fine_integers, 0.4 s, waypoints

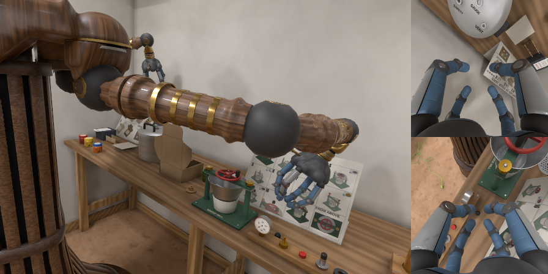R 598 -515 933, -37 33 -87, 92 3 -38, 35, tips 0 -28 179, 27 0 179, 0 27 179, -28 0 178. L 607 545 1229, 29 17 -94, -93 -17 -32, 69, tips 0 45 179, 45 0 179, 0 -44 179, -44 0 178. Base. Camera -72 -902 1304, 60 76 -25, 80 -60 8
59763,-51542,93251,-18913,-18186,550,3534,0,-2760,17879,2727,-10,17871,26,2734,17907,-2756,33,17845,60700,54465,122945,-21814,17755,-1740,6944,0,4454,17882,4461,0,17855,-12,-4449,17865,-4410,-28,17848,0,0,0

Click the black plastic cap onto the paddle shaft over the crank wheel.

60504,-53834,86000,-17133,-18574,290,3499,0,-2715,17890,2739,-14,17868,26,2747,17905,-2768,27,17842,60745,54454,122929,-21826,17768,-1748,6931,0,4448,17925,4478,0,17827,-12,-4470,17839,-4444,-28,17858,-9,-7,-2
